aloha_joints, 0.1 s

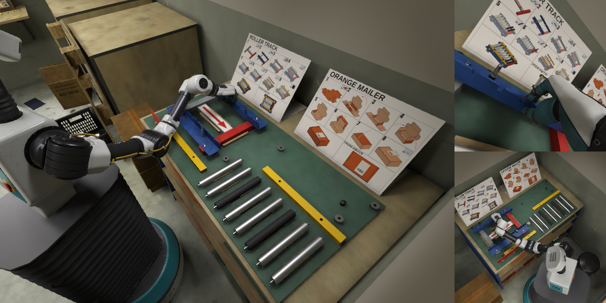R joints 58 -1 64 -30 -68 33, 740 -298 73, 22 -16 -96, 81 -52 27, 0, tips 16 40 124, 25 53 126, 9 54 126, -10 43 56, -22 42 51. Torso joints 212. Base. Camera -102 -780 757, 58 37 -73, 47 -88 -6
[1.015, -0.026, 1.115, -0.526, -1.189, 0.577, 0.00, 0.016, 0.040, 0.124, 0.025, 0.053, 0.126, 0.009, 0.054, 0.126, -0.010, 0.043, 0.056, -0.022, 0.042, 0.051, 0.212, 0.000, 0.000, 0.000]

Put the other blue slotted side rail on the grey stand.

[1.010, -0.026, 1.116, -0.528, -1.183, 0.581, 0.00, 0.018, 0.067, 0.112, 0.021, 0.041, 0.121, 0.005, 0.040, 0.118, -0.011, 0.042, 0.056, -0.022, 0.042, 0.050, 0.212, 0.000, 0.000, 0.000]
